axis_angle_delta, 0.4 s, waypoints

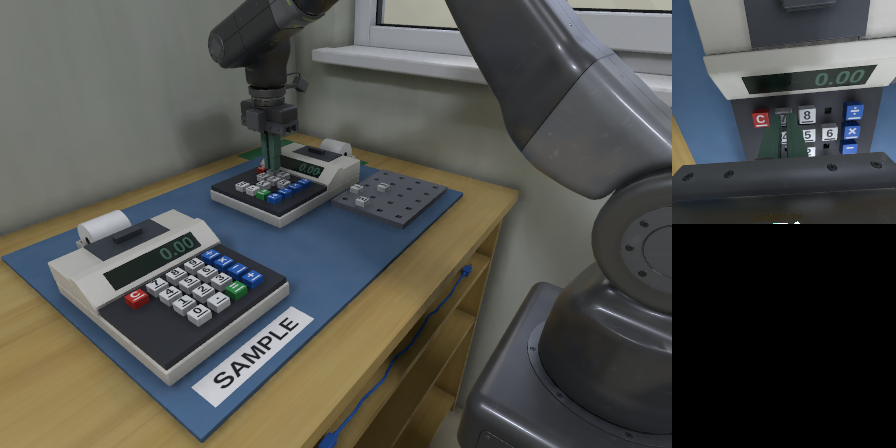R 694 -114 73, 0 1 -100, -100 -4 0, 6. Base. Camera 113 409 377, 54 -68 -50, -78 -62 1

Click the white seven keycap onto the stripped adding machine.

position: -0.1 -0.1 -1.4; gripper: 0.8
base: 0.0 0.0 0.0
